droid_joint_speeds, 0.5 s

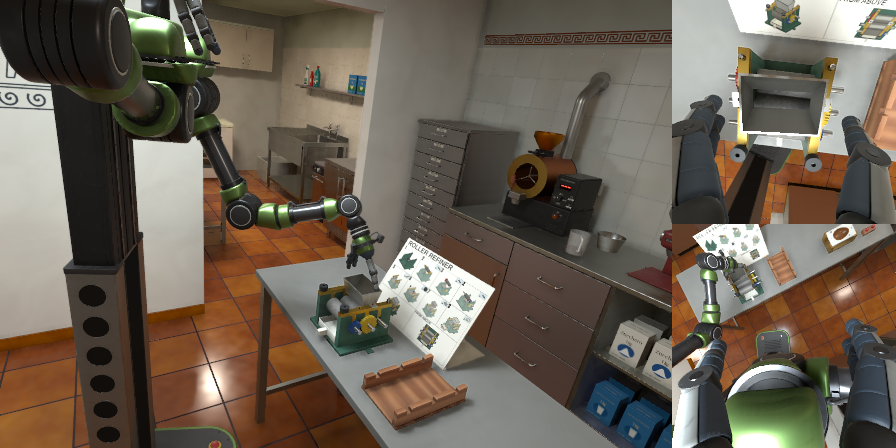R joints 90 101 135 -20 81 -13, 181 -247 1694, 43 0 -90, -2 -100 -1, 126, tips 0 -75 146, 12 74 147, -12 74 147. L joints -14 20 87 24 -76 121, 632 63 1060, 17 13 -98, 36 -93 -6, 126, tips 0 75 145, 12 -74 146, -12 -75 146. Torso joints 823. Base. Camera 285 -1094 1666, 19 92 -34, 98 -16 10

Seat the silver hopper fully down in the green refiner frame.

[0.00, 0.00, 0.00, 0.00, 0.00, 0.00, 0.00, 0.000, 0.000, 0.000, 0.000, 0.000, 0.000, 0.000, 0.000, 0.000, 0.01, -0.01, -0.19, 0.02, 0.18, -0.08, 0.00, 0.000, 0.000, 0.000, 0.000, 0.000, 0.000, 0.000, 0.000, 0.000, 0.000, 0.000, 0.000, 0.000]
